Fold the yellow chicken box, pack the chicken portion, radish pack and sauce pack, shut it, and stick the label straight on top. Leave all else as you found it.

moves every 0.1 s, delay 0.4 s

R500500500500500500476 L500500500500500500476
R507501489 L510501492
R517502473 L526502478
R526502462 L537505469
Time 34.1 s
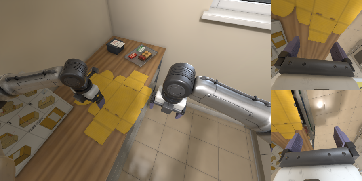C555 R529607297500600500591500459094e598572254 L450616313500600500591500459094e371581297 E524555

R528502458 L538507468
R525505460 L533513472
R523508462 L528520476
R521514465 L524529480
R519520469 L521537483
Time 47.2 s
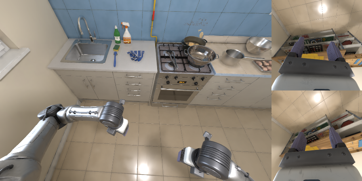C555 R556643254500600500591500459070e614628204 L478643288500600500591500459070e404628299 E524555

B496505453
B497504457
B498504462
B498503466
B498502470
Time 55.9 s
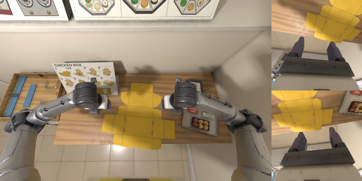C570 R542640277500600500600500498070e615624255 L458640279500600500600500498070e385624258 E500569

R502550502 L508550508e505512494
R502549502500502501500 L509550506500502498500e509517493
R502549502501502501500 L510550507e511519492
R501549502501502502500e495518481 L509550507500502499500e514522490
R502549502 L509549507500502499500e515521490
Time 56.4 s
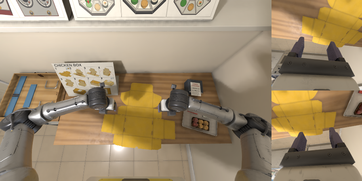C570 R544666279498600500600502495070e620624248 L462666282502600499600498495070e383623258 E500569

R502549502500502501500 L509549507501502498500e516519493
R502549503501502501500 L509550508501502498500e517517496
R502549503501502502500 L509550507500502499500
R502549502500502502500 L510549506500502499500
R502545502500502501500 L509546506500502499500
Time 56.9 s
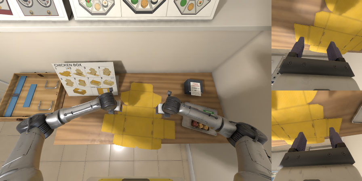C570 R545691280496600500600504492070e617633240 L467690286504600499600496492070e391634254 E500569

R500527501 L505529504
R500508500 L502510501
R500500501
hold
hold
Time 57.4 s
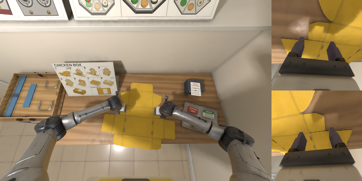C570 R545714281494600500599506489070e611640237 L471714289506600499599494489070e401641252 E500569

Re498504493
Re494510485
Re492514481
Re491514481
Re491512484
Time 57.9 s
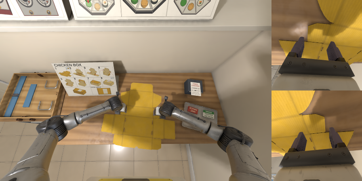C570 R545714281494600501599506489070e611641236 L471714289506600499599494489070e401641252 E500569

hold
hold
hold
hold
R500503500 L499503500
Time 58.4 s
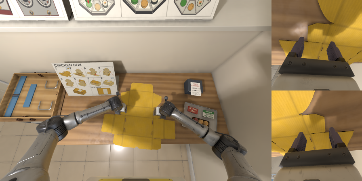C570 R545714281494600501599506489070e607647228 L471714289506600499599494489070e401641252 E500569

R500515501 L499515501501500499500
R500528501 L499528502
R499529500 L500529501
R498521500 L502521500
R499510501 L502510500
R499504500 L501504500
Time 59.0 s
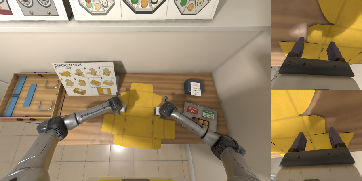C570 R545720281494600501599506489070e604648227 L471720290506600500599494489070e403643251 E500569

hold
hold
R495503500 L505503500
R492501501 L508501500
R492501501 L508500499
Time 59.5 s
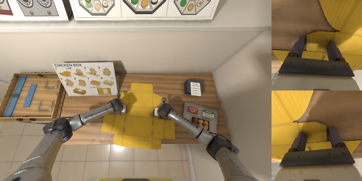C570 R545725281496600501599505488070e602650228 L471725290505600500599495489070e406645251 E500569

R495500500 L505500499
R496498500 L503498499
R498495500 L502495500
R498491500 L502491500
R497489500 L503489500e495495504
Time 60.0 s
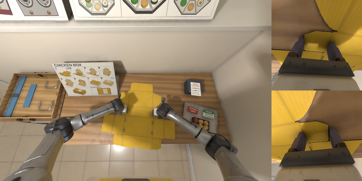C570 R543725282496600501599505488071e600650228 L473725290505600500599495489070e407645251 E500569

R495487500 L505487500
R494485501 L506485499
R492484501 L509484498
R490485501 L511485499
R487485502 L513485499
